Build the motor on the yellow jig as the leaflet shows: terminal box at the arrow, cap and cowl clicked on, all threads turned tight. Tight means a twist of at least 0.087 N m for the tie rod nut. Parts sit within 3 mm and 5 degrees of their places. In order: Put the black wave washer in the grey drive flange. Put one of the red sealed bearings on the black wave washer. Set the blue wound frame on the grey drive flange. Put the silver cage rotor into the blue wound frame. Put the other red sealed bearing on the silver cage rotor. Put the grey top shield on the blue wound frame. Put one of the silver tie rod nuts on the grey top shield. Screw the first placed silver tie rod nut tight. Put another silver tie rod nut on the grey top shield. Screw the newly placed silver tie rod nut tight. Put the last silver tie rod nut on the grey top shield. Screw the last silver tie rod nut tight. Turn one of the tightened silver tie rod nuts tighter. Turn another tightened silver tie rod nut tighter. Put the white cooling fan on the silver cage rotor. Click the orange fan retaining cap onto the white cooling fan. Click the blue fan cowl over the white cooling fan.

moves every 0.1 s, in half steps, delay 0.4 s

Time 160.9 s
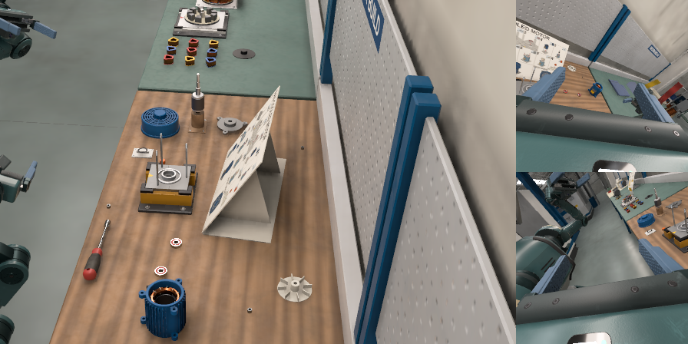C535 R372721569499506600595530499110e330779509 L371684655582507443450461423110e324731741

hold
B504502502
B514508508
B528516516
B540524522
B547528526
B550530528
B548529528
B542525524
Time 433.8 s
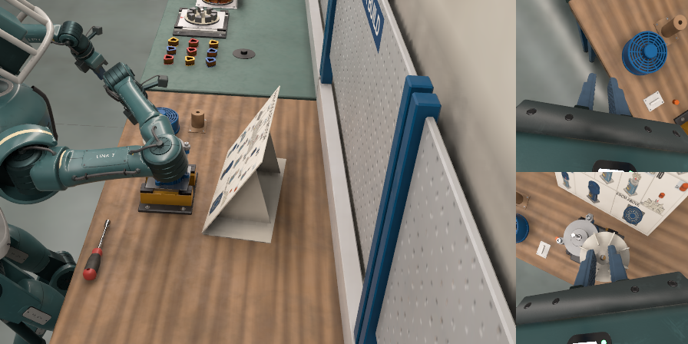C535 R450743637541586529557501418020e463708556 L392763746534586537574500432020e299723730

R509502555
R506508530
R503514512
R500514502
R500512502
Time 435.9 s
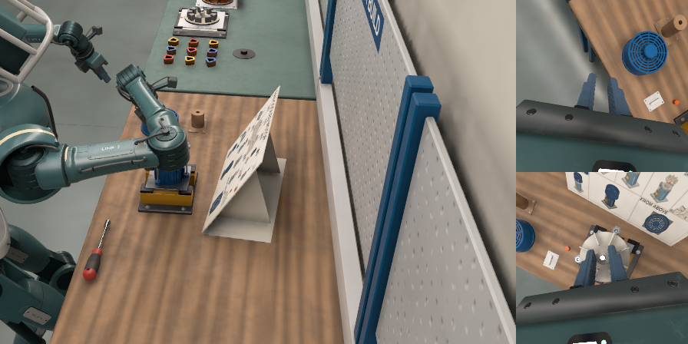C535 R454754655541586529557501418020e463713571 L392763746534586537574500432020e299723730

R500502500500502500515
hold
hold
hold
hold
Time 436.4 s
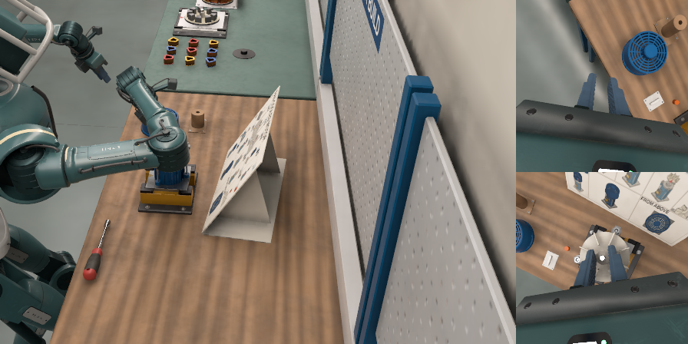C535 R454754655541586529557501418021e463713571 L392763746534586537574500432020e299723730

hold
R500484500 L504502494500506500500
R500466498 L511504489500512500500
R505456488500502500500 L523510473500520500500
R511460475500508500500 L538518456500526500504
R522470455500510500500 L553526439500528500500
R530484436500512500500 L564532425500528500503
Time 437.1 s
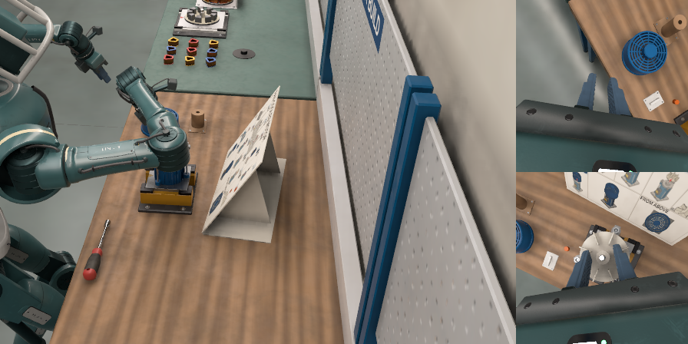C535 R454754655541586529556501417035e463712571 L392763745535586537573500431020e299723730

R539498418500512500500 L568534420500526500500e571516522
R543508406498510500500 L567536420500524500500e575516518
R546514400498510500500 L566536422500522500500e581518514
R543518402500510500500e484518391 L566542422498522500505
R543520402500510500500e476520395 L568542422498522498500
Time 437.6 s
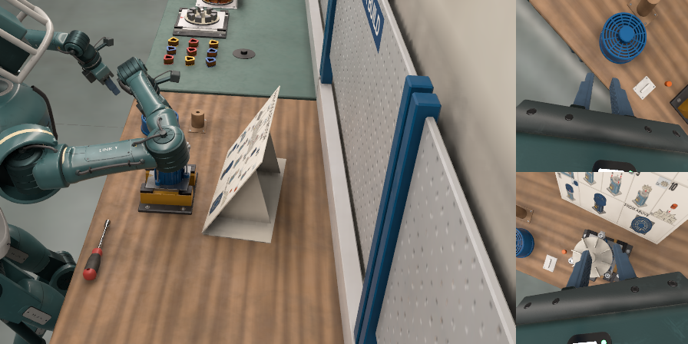C535 R458745646543586526551501414035e463709563 L403768733542586528556500417027e307726734

R543522402500508500500e466518398 L566544424500522498500
R545524402498508500500 L562548425500524500500
R545526404498510500500 L560552427500526500500
R543526404500510500500 L552554437500526500500
R543528404500510500500 L541556448500526500500
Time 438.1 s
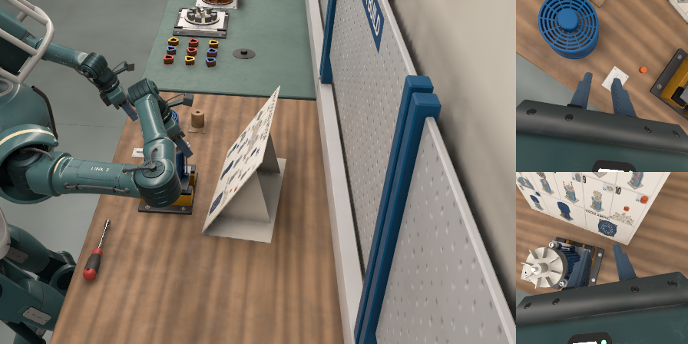C535 R470749618546586522542501409035e458715530 L423780710547586518535500407032e333733736

R543528404500510500500 L528544465500522498500
R541528406500510500500 L513530481500516498500
R539526410500512500500 L504514494
R537526418498512500500 L500506498500504500500
R530522436498512500500
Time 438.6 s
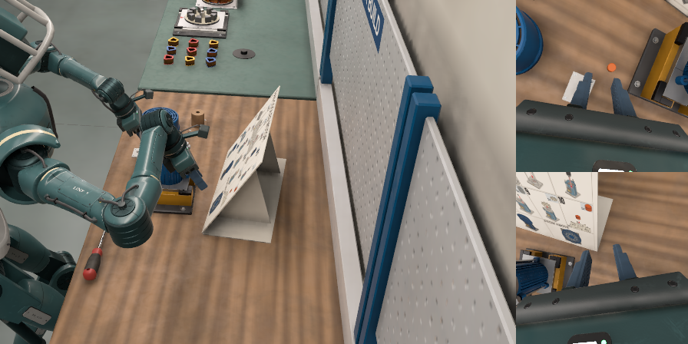C535 R482756593548586518534501406035e444721507 L436794693549587507513500401032e348741733

R520514457500510500500
R509506480500506500500 L500498502
hold
R500500500
hold
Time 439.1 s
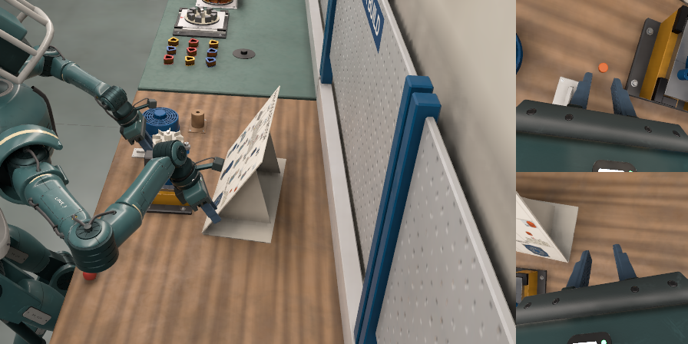C535 R491762573549586513525500403035e433723498 L437797692550586504507500400032e348742733

L502502500
L512508501
L522516501
L528520502
L528522500498500500500
L522522499
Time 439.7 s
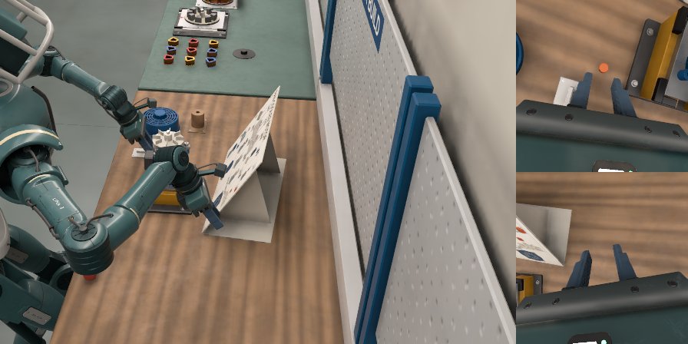C535 R492763571549586512523500403035e432723497 L437796692550586504508500400032e348742733

L514520501
L510518501
L510516501
L508510500
hold
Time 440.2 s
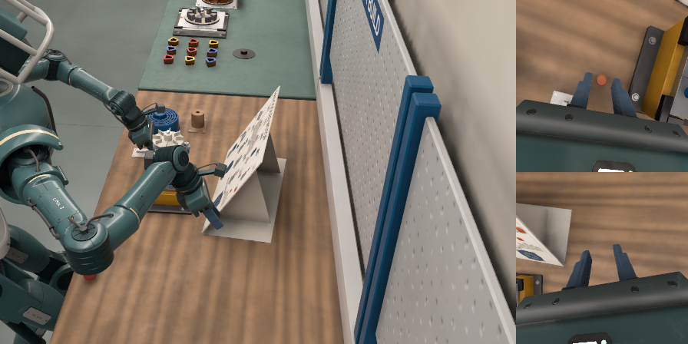C535 R492763571549586512523500403035e432723497 L444801692550586503508500400032e353745730

hold
L498500500500500500476
hold
hold
hold
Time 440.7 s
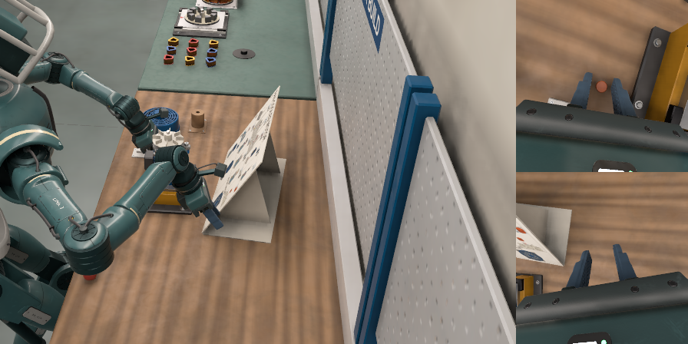C535 R492763571549586512523500403035e432723497 L446805692550586503507500400032e355747729

hold
hold
hold
hold
L500484498
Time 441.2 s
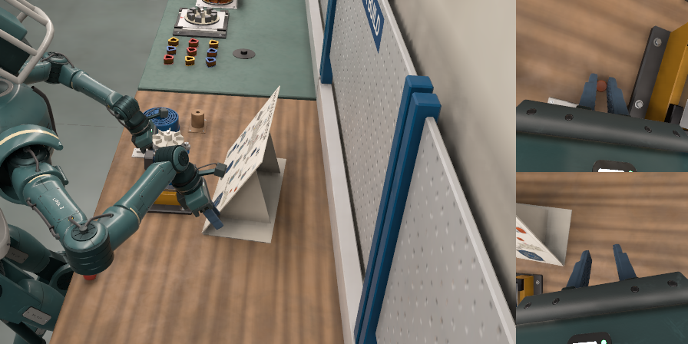C535 R492763571549586512523500403035e432723497 L445805692550586503507500400017e355747729

L500464498e504480504
L500436494e506464508
L501416488500502500500
L501402482
L501398476500504502500
L504398468500504502500
L504400462500504500500
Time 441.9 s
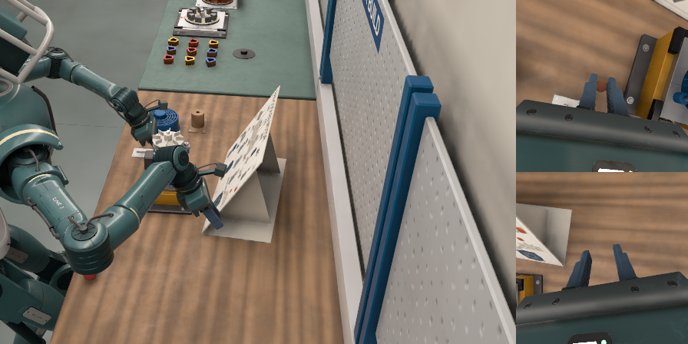C535 R492763571549586512523500403035e432723497 L445793691551586503507500400017e355741731

L505404454500504500500
L503408448500504500500
L505412438500504500500e549450479
Re500500498 L506418432500504500500e552448473
L506428426500504500500
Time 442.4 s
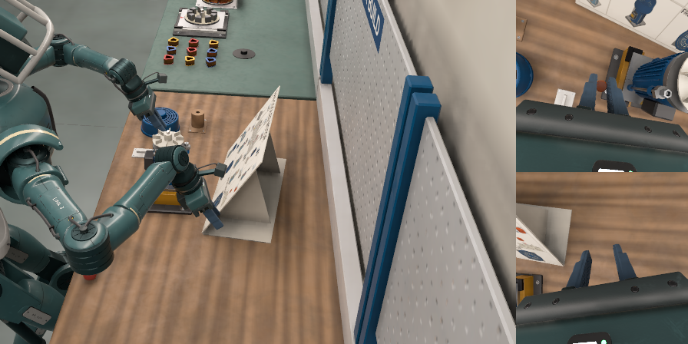C535 R492763571549586512523500403035e432723497 L446766682550586502504499400017e362730730

L506442422500506500500
L506464428500506500500
L505486440500506500500
L502508456500506500500
L502518472
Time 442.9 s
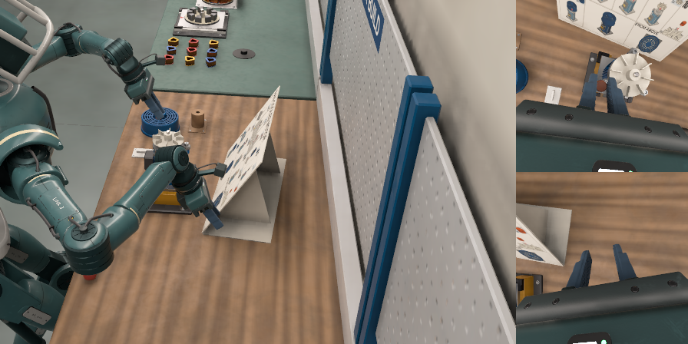C535 R492763571549586512523500403035e432723497 L447747666550586500501500400017e373720724

L501516486
L500506494498502500500
hold
hold
L512504501
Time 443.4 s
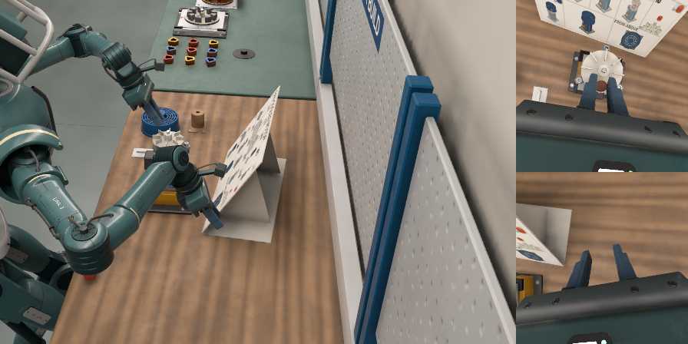C535 R492763571549586512523500403035e432723497 L448747654550586498496500400017e382717717

L524506499
L530506500
L530506500
L522510499
L512512499
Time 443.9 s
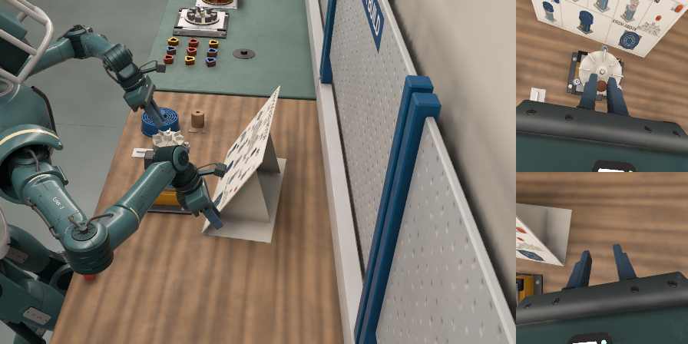C535 R492763571549586512523500403035e432723497 L450747653550586497496499400017e382718717

L504508500
L500504500
hold
hold
hold
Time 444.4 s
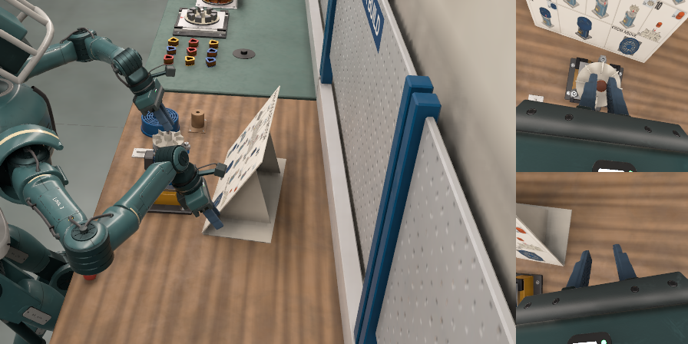C535 R492763571549586512523500403035e432723497 L455750653550586497495499400017e385719714

L500504500
L500508500
L500512500
L500512500
L500512500
L500512500
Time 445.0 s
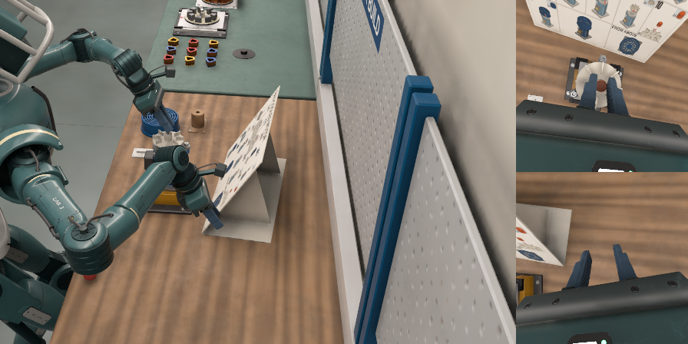C535 R492763571549586512523500403035e432723497 L455751653550586497495499400017e385720714

L500516502
L500520502
L500524500502500502500
L502502500500500502500
hold
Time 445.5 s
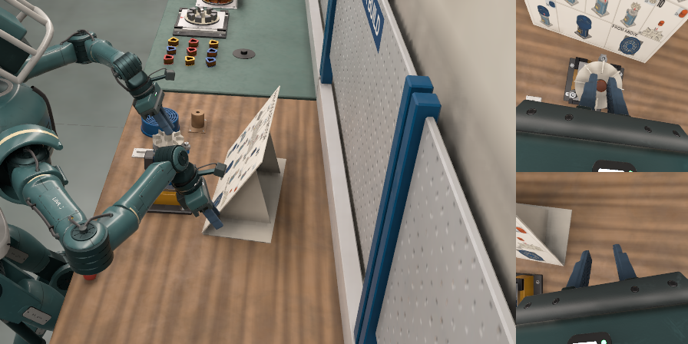C535 R492763571549586512523500403035e432723497 L455752653551586497496499400017e385721715

hold
hold
hold
hold
L498498500502500502500
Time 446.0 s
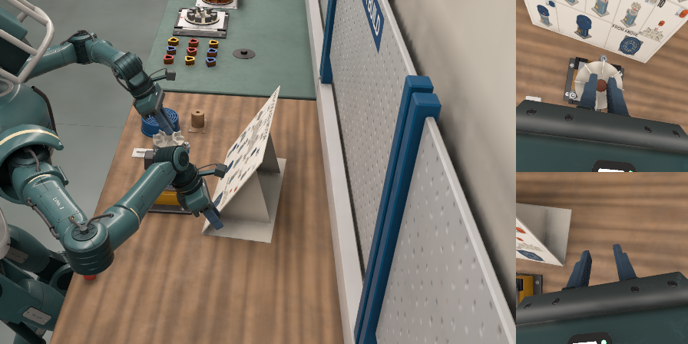C535 R492763571549586512523500403035e432723497 L455752653551586497496499400017e385721715

L498496500
hold
L500496500502500500500
hold
hold
hold
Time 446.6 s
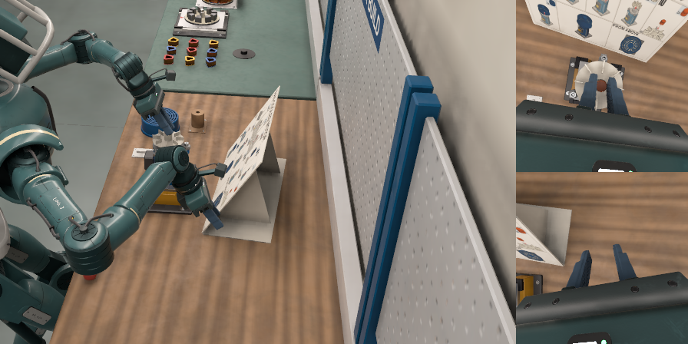C535 R492763571549586512523500403035e432723497 L455752653550587497496500400017e385720714

L500500500
hold
hold
hold
L500500500500500500517
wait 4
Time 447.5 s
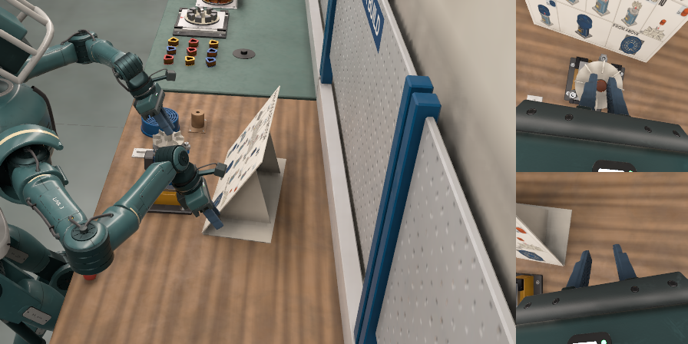C535 R492763571549586512523500403035e432723497 L455752653550587498496500400017e385720714

hold
L498482502
L498464506502496500500
L495460518502488500500
L492468534500482502504
L485478563500476500500
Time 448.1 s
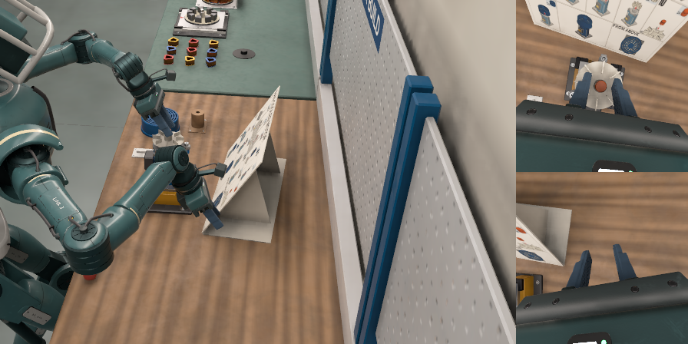C535 R492763571549586512523500403035e432723497 L455752653550587498496500400034e385720714

L479490591500474500507
L474502607500476500500
L472514611500478500503
L472520611500480500500
L472526611500482500503
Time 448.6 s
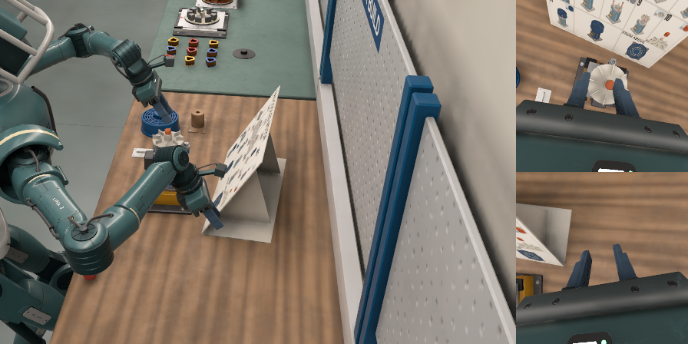C535 R492763571549586512523500403035e432723497 L454744661549587504508501400038e383716716

L472530611500482500500
L472536609500482500503
L474538607500482500500
L472542605500482500503
L472548603500482500500e435516516
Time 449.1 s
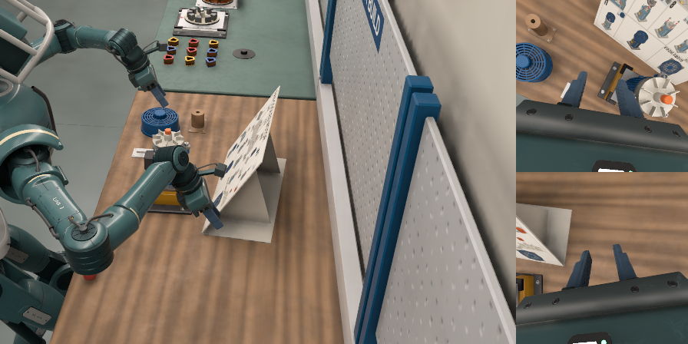C535 R492763571549586512523501403035e432723497 L446748689548587514527500404047e365720729

L474552601502482500500e445514511
L477558599502480500500e454516507
L477564593500480500500
L480572579500478500500
L483576563500478500500
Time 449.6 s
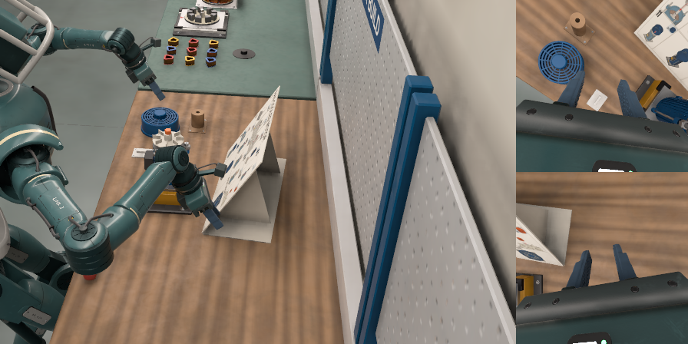C535 R492763571549586512523500403035e432723497 L438760720545587522544500410053e344726736

L488564541500480500500
L493544524500486500500
L497522510
hold
L500500500
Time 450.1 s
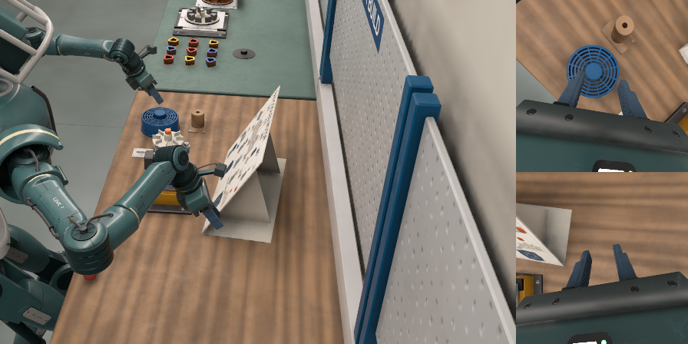C535 R492763571549586512523500403035e432723497 L433776740540587529558501419053e338731736

hold
L500502500
L506512502
L512524505500498498500
L514530505
L512528505
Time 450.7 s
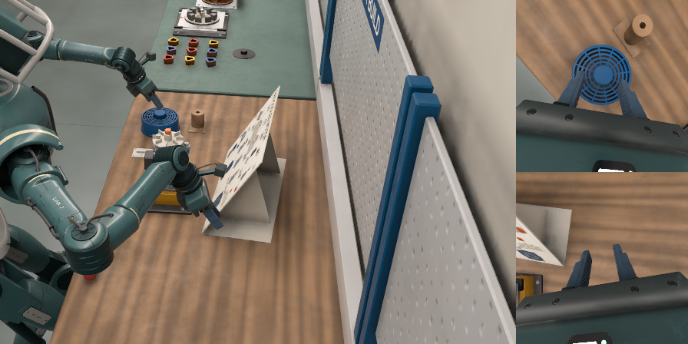C535 R492763571549586512523500403035e432723497 L432782743538587532563501422053e337733736

L510524507
L510522505
L508520506
L508518506
hold
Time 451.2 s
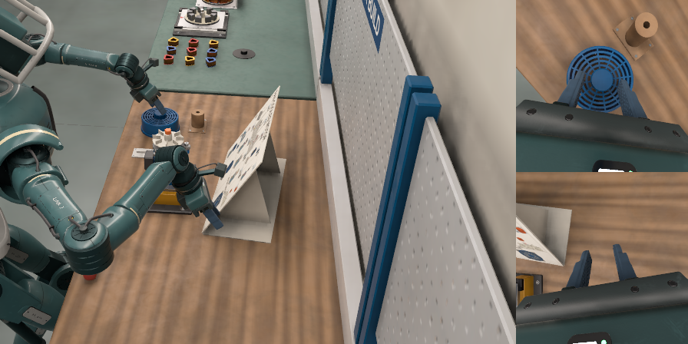C535 R492763571549586512523500403035e432723497 L435788744539586532564500423053e339735736

L502504500
hold
L500500500500500500473
hold
hold
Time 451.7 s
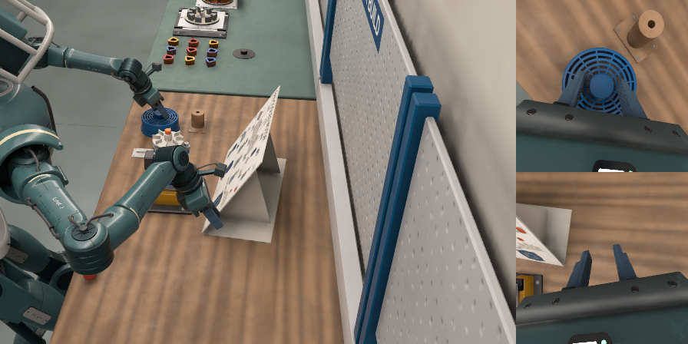C535 R492763571549586512523500403035e432723497 L437792746539586532564500423053e341737735

hold
hold
hold
hold
hold
L500486496500502500500
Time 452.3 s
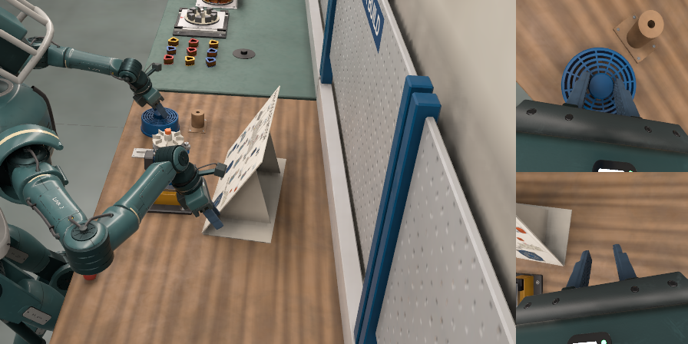C535 R492763571549586512523500403035e432723497 L437792746539586532564500423038e341737735

L500470492500504500500
L505450480500510500500
L508436468500514500500e502472504
L511422451500516500500
L513416437500516500500
L516418427500516500500
L516420425500514500500
L516422423500514500500
